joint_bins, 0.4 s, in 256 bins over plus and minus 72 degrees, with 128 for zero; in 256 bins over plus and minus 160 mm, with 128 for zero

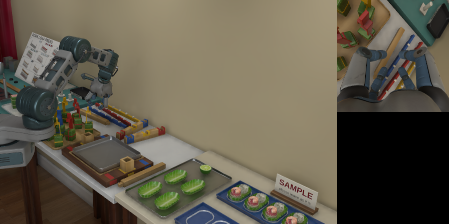R joints 27 -69 45 80 -35 38 44, 476 375 105, -17 46 -87, 92 39 3, 49, tips 0 -34 157, 33 0 157, 0 34 157, -34 0 157. Torso joints 585. Base. Camera 267 -1558 879, 26 88 -39, 96 -27 3

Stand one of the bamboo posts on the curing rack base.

131 126 140 113 122 136 77 77 128 128 128 128 128 128 128 128 128 128 128 128 128 128 128 128
